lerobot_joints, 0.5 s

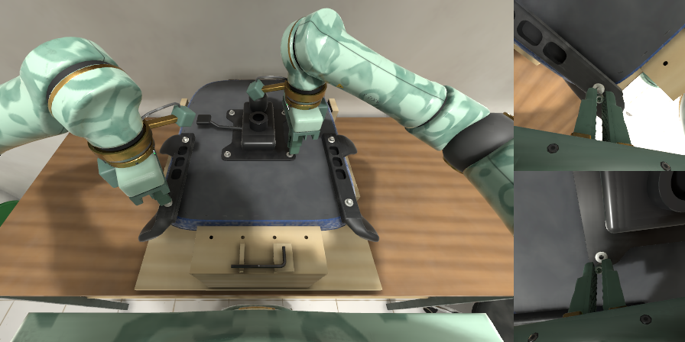R joints 77 22 -66 101 131 -141 -148, 452 -81 1036, -1 -1 -100, 99 10 -1, 8. L joints 78 45 -66 137 -142 137 157, 318 170 1053, -1 1 -100, -88 -48 0, 8. Torso joints 361. Base. Head 0 54. Camera 131 0 1388, 58 0 -81, 0 -100 0
{"right_j1.pos": 77.1, "right_j2.pos": 21.9, "right_j3.pos": -65.8, "right_j4.pos": 100.5, "right_j5.pos": 130.6, "right_j6.pos": -141.5, "right_j7.pos": -148.2, "right_grip.pos": 8, "left_j1.pos": 77.6, "left_j2.pos": 44.9, "left_j3.pos": -65.6, "left_j4.pos": 137.4, "left_j5.pos": -142.2, "left_j6.pos": 137.3, "left_j7.pos": 156.5, "left_grip.pos": 8, "t1.pos": 361.4, "forward.pos": 0.0, "left.pos": 0.0, "turn_left.pos": 0.0, "pan.pos": 0.1, "tilt.pos": 54.3}

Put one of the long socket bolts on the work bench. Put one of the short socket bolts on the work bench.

{"right_j1.pos": 89.2, "right_j2.pos": 36.9, "right_j3.pos": -74.6, "right_j4.pos": 108.3, "right_j5.pos": 141.6, "right_j6.pos": -131.1, "right_j7.pos": -115.4, "right_grip.pos": 0, "left_j1.pos": 83.9, "left_j2.pos": 53.5, "left_j3.pos": -61.6, "left_j4.pos": 137.5, "left_j5.pos": -130.3, "left_j6.pos": 138.8, "left_j7.pos": 139.1, "left_grip.pos": 0, "t1.pos": 359.8, "forward.pos": 0.2, "left.pos": -0.1, "turn_left.pos": 0.0, "pan.pos": 0.1, "tilt.pos": 54.3}
